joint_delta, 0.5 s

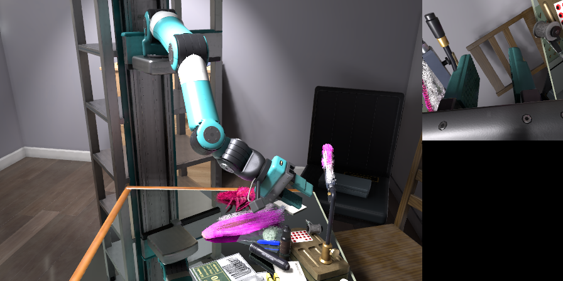R joints 15 93 56 -50 -8 52, 869 -66 137, 63 61 -47, -46 -20 -87, 36. Torso joints 857. Camera 1363 -651 547, -78 52 -34, 55 83 -1

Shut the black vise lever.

R568402688453495391500
